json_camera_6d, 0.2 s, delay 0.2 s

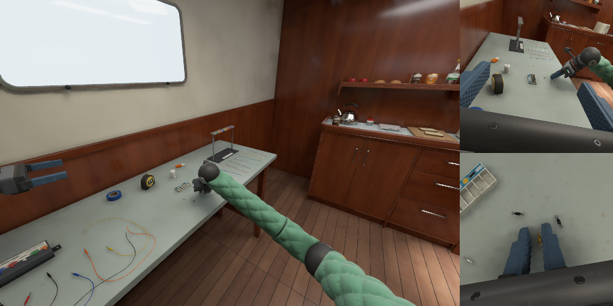R -136 186 898, -24 50 83, 92 -15 36, 15. L -559 52 584, 69 -22 69, 72 29 -63, 110. Camera 1394, 1 -91 -40
{"right": {"position": [-0.136, 0.186, 0.898], "rotation": [-0.307, -0.855, 0.419, 0.920, -0.154, 0.360], "gripper": 0.015}, "left": {"position": [-0.559, 0.052, 0.584], "rotation": [0.056, -0.932, -0.359, 0.721, 0.287, -0.631], "gripper": 0.110}}

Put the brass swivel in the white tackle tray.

{"right": {"position": [-0.135, 0.190, 0.900], "rotation": [-0.305, -0.855, 0.419, 0.920, -0.151, 0.361], "gripper": 0.015}, "left": {"position": [-0.559, 0.052, 0.584], "rotation": [0.055, -0.932, -0.359, 0.721, 0.286, -0.631], "gripper": 0.110}}
